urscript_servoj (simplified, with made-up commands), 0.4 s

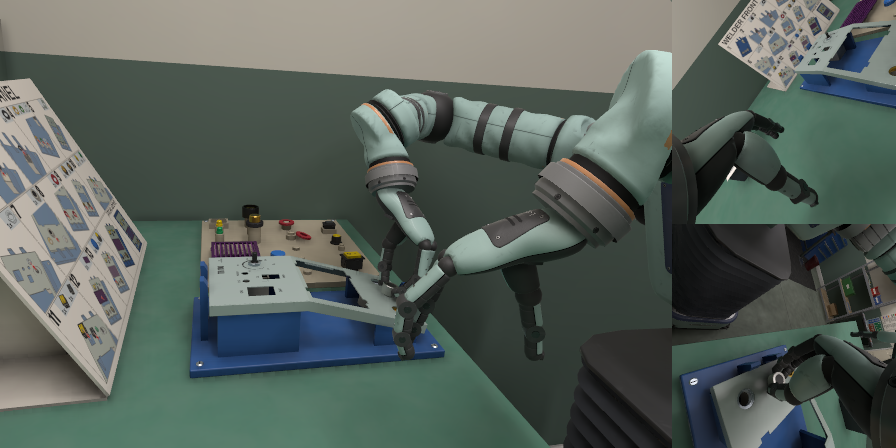R joints 99 69 -69 112 137 -76 -45, 497 -107 46, 28 2 -96, -52 84 -14, 13, tips 13 25 104, 20 50 105, 6 53 105. L joints 120 76 -83 132 98 -87 105, 503 132 104, 0 0 -100, -99 15 0, 81, tips 13 10 103, 17 -88 105, 3 -88 105. Torso joints 103. Base. Camera 661 447 294, -15 -94 -29, -99 13 7
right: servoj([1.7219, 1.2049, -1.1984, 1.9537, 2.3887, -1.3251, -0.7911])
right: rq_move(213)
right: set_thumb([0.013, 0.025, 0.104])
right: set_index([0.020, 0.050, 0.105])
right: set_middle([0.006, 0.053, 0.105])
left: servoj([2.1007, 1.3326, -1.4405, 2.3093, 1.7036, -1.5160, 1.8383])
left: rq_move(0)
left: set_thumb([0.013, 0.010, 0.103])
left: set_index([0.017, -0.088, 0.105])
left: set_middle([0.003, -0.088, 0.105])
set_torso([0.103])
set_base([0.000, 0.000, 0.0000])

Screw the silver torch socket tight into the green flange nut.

right: servoj([1.6669, 1.3946, -1.2416, 2.2824, 1.5690, -0.8382, 0.2843])
right: rq_move(255)
right: set_thumb([0.015, 0.041, 0.099])
right: set_index([0.018, 0.042, 0.103])
right: set_middle([0.005, 0.044, 0.101])
left: servoj([2.1005, 1.3296, -1.4412, 2.3056, 1.7037, -1.5167, 1.8375])
set_base([0.000, 0.000, -0.0001])
